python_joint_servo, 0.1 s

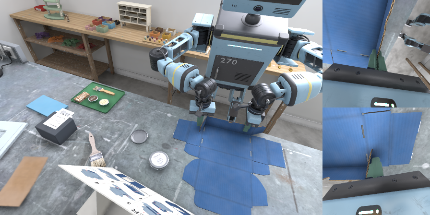R joints 103 33 -85 96 82 -88 54, 519 -137 38, 4 5 -100, 16 -99 -4, 0. L joints 123 22 -112 97 99 -72 -18, 484 80 40, 0 0 -100, -100 0 0, 2. Torso joints 449. Base. Camera 1145 -149 698, -70 -21 -69, -30 95 2
right.servo_j([1.794, 0.569, -1.478, 1.669, 1.430, -1.534, 0.934])
right.gripper.move(0.000)
left.servo_j([2.151, 0.379, -1.946, 1.699, 1.724, -1.258, -0.311])
left.gripper.move(0.002)
torso.move(0.449)
base.move(0.000, 0.000, 0.000)

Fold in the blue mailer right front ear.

right.servo_j([1.801, 0.465, -1.488, 1.598, 1.394, -1.567, 1.123])
left.servo_j([2.147, 0.379, -1.949, 1.698, 1.722, -1.255, -0.317])
left.gripper.move(0.000)
